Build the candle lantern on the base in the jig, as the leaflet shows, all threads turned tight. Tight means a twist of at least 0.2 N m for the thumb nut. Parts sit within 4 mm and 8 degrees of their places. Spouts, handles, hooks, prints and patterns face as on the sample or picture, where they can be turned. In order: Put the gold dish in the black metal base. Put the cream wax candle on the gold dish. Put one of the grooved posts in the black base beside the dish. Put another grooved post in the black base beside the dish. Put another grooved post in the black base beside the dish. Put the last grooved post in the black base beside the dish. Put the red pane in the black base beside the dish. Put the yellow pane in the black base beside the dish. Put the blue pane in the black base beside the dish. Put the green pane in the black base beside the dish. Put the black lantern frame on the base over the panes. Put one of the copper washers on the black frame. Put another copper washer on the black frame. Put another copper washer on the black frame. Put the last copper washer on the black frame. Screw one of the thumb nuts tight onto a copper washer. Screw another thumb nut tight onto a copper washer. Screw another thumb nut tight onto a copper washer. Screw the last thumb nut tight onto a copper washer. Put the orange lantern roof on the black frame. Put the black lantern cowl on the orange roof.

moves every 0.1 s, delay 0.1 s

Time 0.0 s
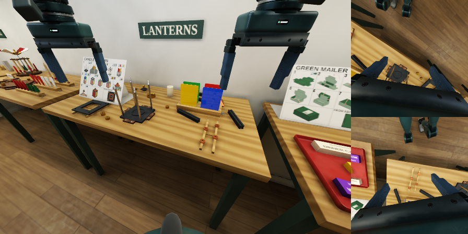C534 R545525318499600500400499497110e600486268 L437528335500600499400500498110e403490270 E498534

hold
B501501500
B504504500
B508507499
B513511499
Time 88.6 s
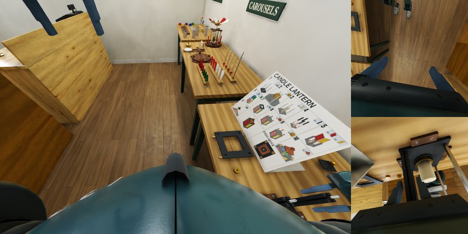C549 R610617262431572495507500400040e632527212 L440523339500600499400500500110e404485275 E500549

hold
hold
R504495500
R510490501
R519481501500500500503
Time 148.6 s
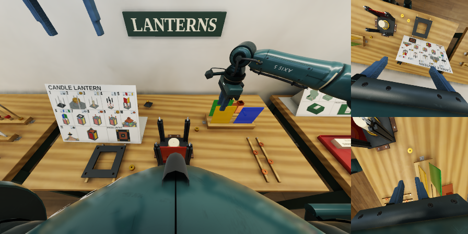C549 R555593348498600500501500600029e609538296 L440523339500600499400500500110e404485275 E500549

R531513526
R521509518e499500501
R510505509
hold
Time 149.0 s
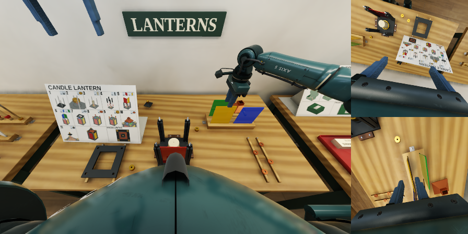C549 R568598358500600499501501600029e609540296 L440523339500600499400500500110e404485275 E500549

hold
hold
hold
R500507501
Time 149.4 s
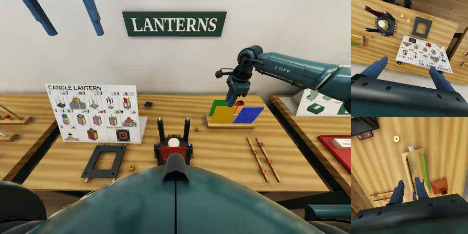C549 R568598358500600500500500600029e609540296 L440523339500600499400500500110e404485275 E500549

R499515502
R499520501
R499519500
R500516500
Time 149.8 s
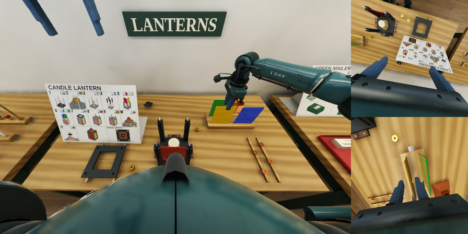C549 R568605358500600500501500600029e609542296 L440523339500600499400500500110e404485275 E500549

R500512500
R500506500
hold
hold
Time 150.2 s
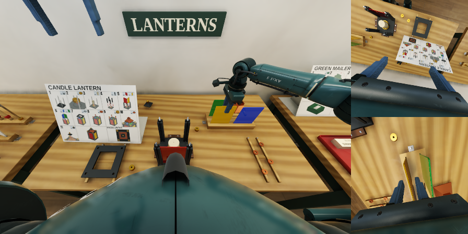C549 R568609358500600500500500600029e608544297 L440523339500600499400500500110e404485275 E500549

R500500500501500500471
hold
hold
hold
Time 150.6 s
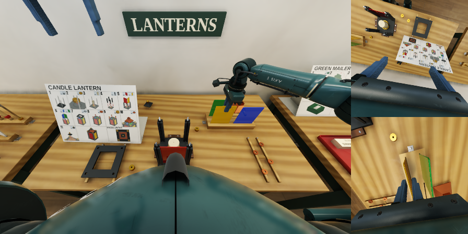C549 R568609358500600501500499600010e609544296 L440523339500600499400500500110e404485275 E500549

hold
hold
hold
hold
R500494501
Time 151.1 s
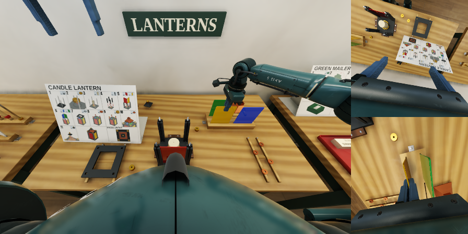C549 R568609358500600500500500600002e609544297 L440523339500600499400500500110e404485275 E500549

R500486500
R500474500501499500500
R498464499501497500500
R489457492500489500500
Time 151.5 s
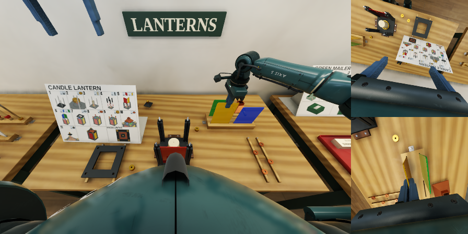C549 R567601358500600500499500600002e609542296 L440523339500600499400500500110e404485275 E500549

R480455484500481500500
R473456478500474500500
R468458474500468500500
R466462473499465500500e491480505
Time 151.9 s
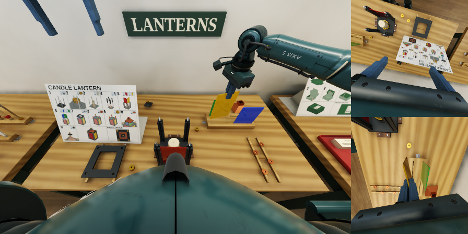C549 R558581351500600501468499595002e609535296 L440523339500600499400500500110e404485275 E500549

R465464472499463500500
R465465472500463500500
R464467471500463500500
R461471469500463500500e481482509
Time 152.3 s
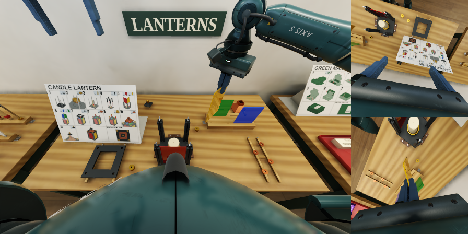C549 R542565338500600501422500563002e605526298 L440523339500600499400500500110e404485275 E500549

R459476467500464500500e478476508
R457485466499468500500e476481509
R458494467499473500500e474490511
R468503474500482501500
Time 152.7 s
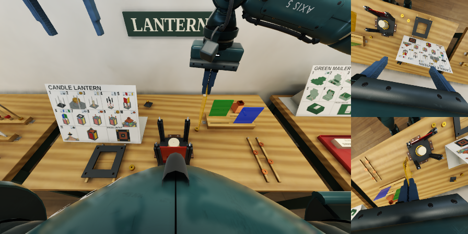C549 R526557326500600500402500521002e595518302 L440523339500600499400500500110e404485275 E500549

R479508483500489501500
R490507492
R497503498500499500500
hold
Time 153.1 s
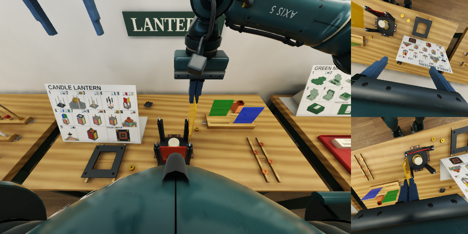C549 R516558317499600500400499501002e588518306 L440523339500600499400500500110e404485275 E500549

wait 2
R500502500
R500504499
R500505499
R501505500
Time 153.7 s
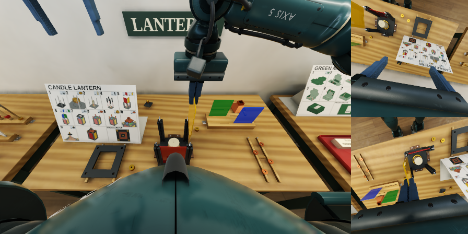C549 R515559317499600500400499501002e588518306 L440523339500600499400500500110e404485275 E500549

R501505500
R500505500
R500505501
R500505501
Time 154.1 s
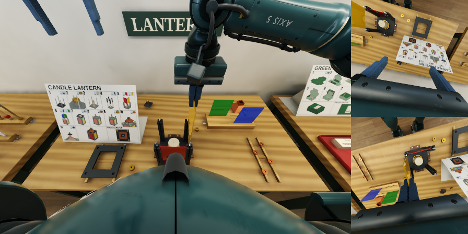C549 R516562317499600500400499501002e589519306 L440523339500600499400500500110e404485275 E500549

R500505500
R500505500
R500505500
R500505500500499500500
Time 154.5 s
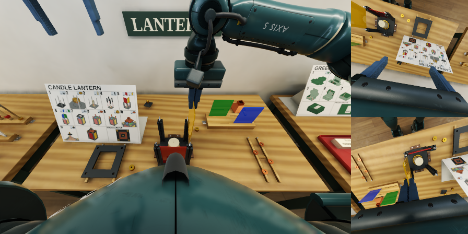C549 R516564317500600500400500501002e589521306 L440523339500600499400500500110e404485275 E500549

R501505500
R501504500
R500504500
R500504500
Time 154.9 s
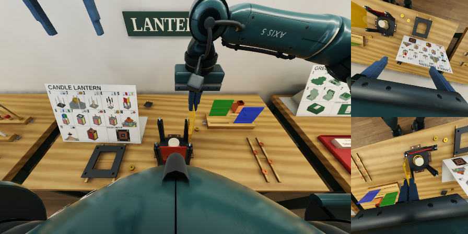C549 R516566317500600500400499500002e589522306 L440523339500600499400500500110e404485275 E500549

R500504500
R500504500
hold
hold
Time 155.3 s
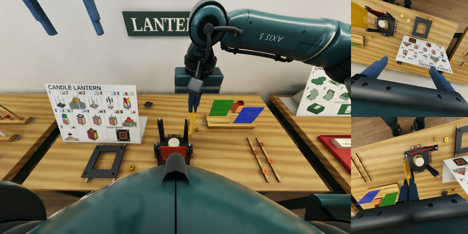C549 R516568317500600500400500500002e589523306 L440523339500600499400500500110e404485275 E500549

R500500500
hold
R500502500
R500511500
R500522500
R500529500
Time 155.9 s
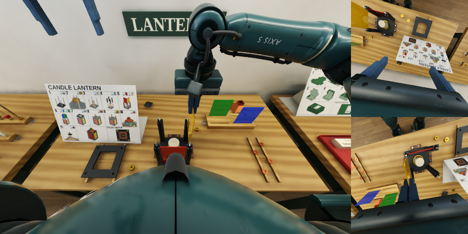C549 R516571317500600500400500500002e589524307 L440523339500600499400500500110e404485275 E500549

R500532500
R500533500
R500533499e501512501
R500532499e500513501
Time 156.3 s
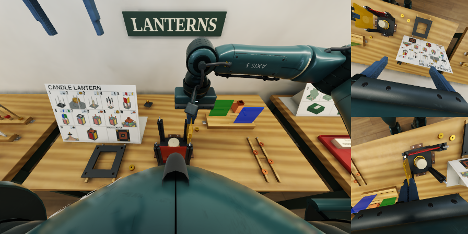C549 R516584317500600500400500500002e590531308 L440523339500600499400500500110e404485275 E500549

R500532500e500515501
R500533500
R500531500
R500524500
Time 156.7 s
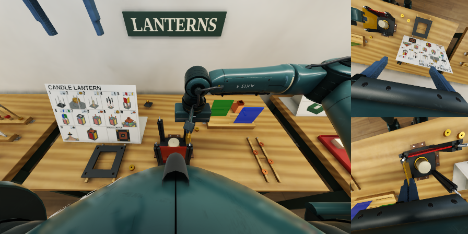C549 R516599317500600500400500500002e590538308 L440523339500600499400500500110e404485275 E500549

R500515499
R500507499
hold
hold
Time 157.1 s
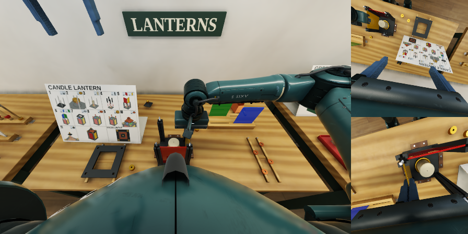C549 R516606317500600501400500500002e589542308 L440523339500600499400500500110e404485275 E500549

hold
R500500500
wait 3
R500500500500500500524
hold
hold
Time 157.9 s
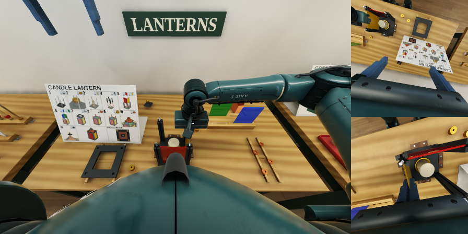C549 R516606317500600500400500500008e589541308 L440523339500600499400500500110e404485275 E500549

hold
hold
hold
hold
hold
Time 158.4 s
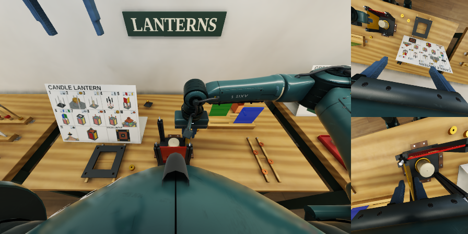C549 R516606317500600500400500500026e589541308 L440523339500600499400500500110e404485275 E500549

R500495500
R500489500500501500503
R501481500
R505476502499503500500
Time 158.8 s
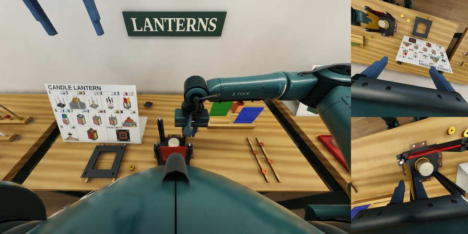C549 R516603317500600500400500501029e590540308 L440523339500600499400500500110e404485275 E500549

R519479509500508500500
R533485516500514500500
R545492520500520500500
R551497523500525500500
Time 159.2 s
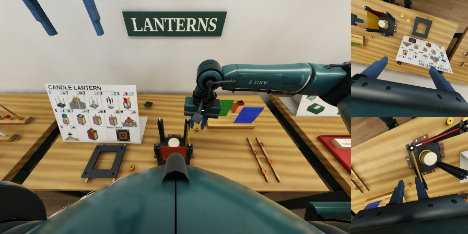C549 R526595322500600500401500517029e597536305 L440523339500600499400500500110e404485275 E500549

R552500524500529500500
R552502524499532500500
R552503525499533499500e524498478
R552503524500534499500
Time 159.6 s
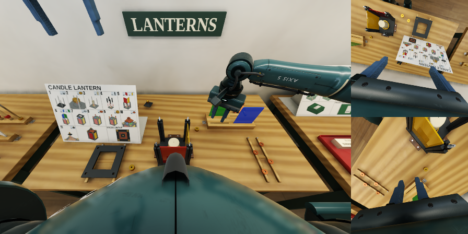C549 R550595332499600499419500559029e612537294 L440523339500600499400500500110e404485275 E500549

R552503524500535499500
R552504524500534500500
R552504525501532500500
R552504524501530499500
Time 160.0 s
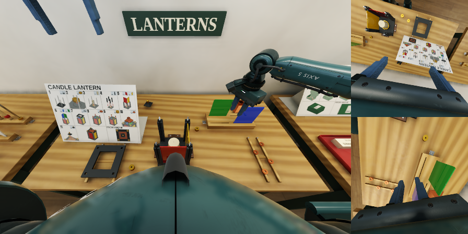C549 R570596342500600499454501589029e619537286 L440523339500600499400500500110e404485275 E500549

R551504523500526499500
R548504522500522500500
R539503518500516500500
R528502513500510500500
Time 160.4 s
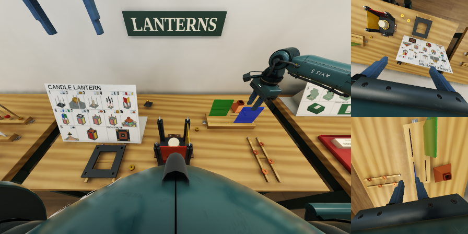C549 R595598352500600499496501600029e622538283 L440523339500600499400500500110e404485275 E500549

R513501507
hold
R500500500501500499500
R500500500
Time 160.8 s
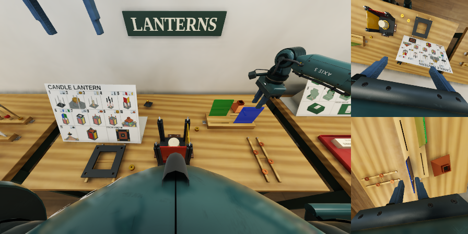C549 R600598355500600499502501600029e621539284 L440523339500600499400500500110e404485275 E500549

hold
R500501500
R500508501500499500500
R501515502500498500500e498500504
R501519502e498502502
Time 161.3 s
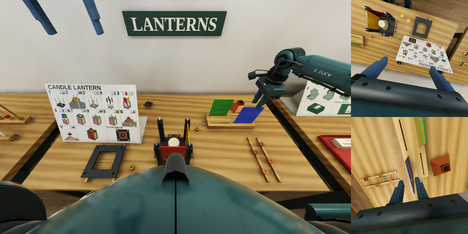C549 R600599355500600500502500600029e621539284 L440523339500600499400500500110e404485275 E500549

R500518501
R500516500
R500511500
R500506500
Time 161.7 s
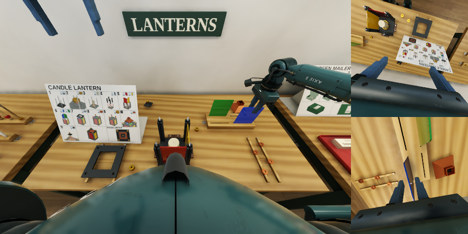C549 R601608355500600500501500600029e621541284 L440523339500600499400500500110e404485275 E500549

hold
hold
hold
R500499500500500500471
hold
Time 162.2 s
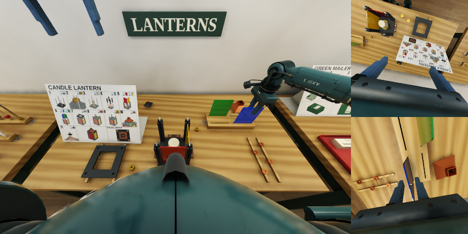C549 R601609356500600500500500600029e620542285 L440523339500600499400500500110e404485275 E500549

hold
hold
hold
hold
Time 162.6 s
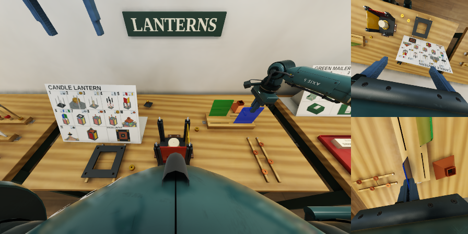C549 R601609356500600501500499600003e620542284 L440523339500600499400500500110e404485275 E500549

hold
hold
R500494499
R500486500499500500500
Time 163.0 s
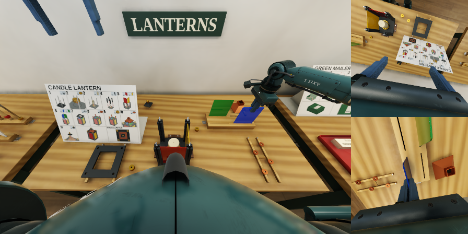C549 R601609356500600501500499600002e621542284 L440523339500600499400500500110e404485275 E500549

R499474499499501500500
R497463498500502500500
R487455495500506500500
R476452493500511500500
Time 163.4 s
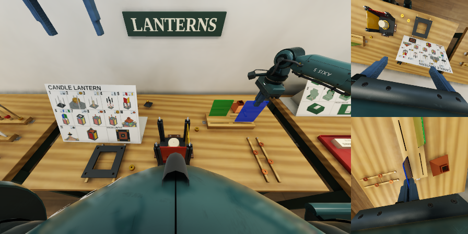C549 R600598356500600501502499600002e621538284 L440523339500600499400500500110e404485275 E500549

R468453490499515500500
R463455488499517500500
R460458486500518500500
R458460485500520500500
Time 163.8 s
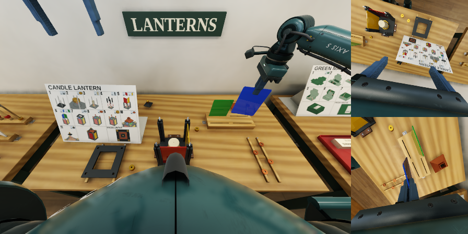C549 R585576351500600501526499597002e620531285 L440523339500600499400500500110e404485275 E500549

R455464484499522500500e487479510
R452469484499522500500
R449476483500523500500
R446483482500524501500
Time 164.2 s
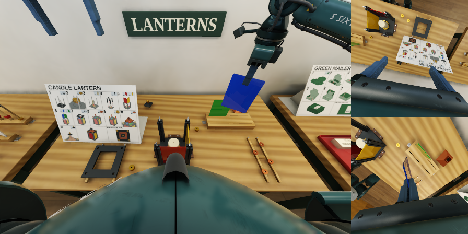C549 R564560344501600500556499583002e614523289 L440523339500600499400500500110e404485275 E500549

R445490481500524501500
R444495481499525500500
R444498481499525500500
R443499481500524501500
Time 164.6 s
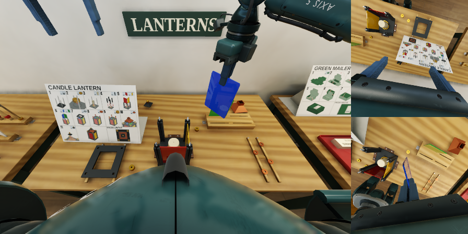C549 R539556336501600500582500557002e603517297 L440523339500600499400500500110e404485275 E500549

R443500480500523501500e465485514
R444500480500522501500
R444500481500520500500
R444500481500519500500
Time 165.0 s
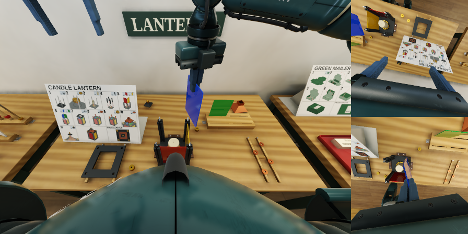C549 R514556327500600500596500527002e587511304 L440523339500600499400500500110e404485275 E500549

R444502481500517501500
R448504482500514501500
R459507486499511500500
R472509491500507500500
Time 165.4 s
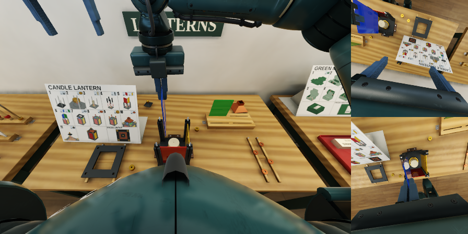C549 R491557319500600500600500504002e567507307 L440523339500600499400500500110e404485275 E500549

R487506495500503501500
R497502498
hold
hold
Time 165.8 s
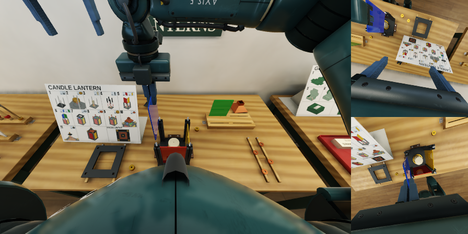C549 R485560318499600500600501499002e560508308 L440523339500600499400500500110e404485275 E500549

hold
R500502500
R500504500
R500505500
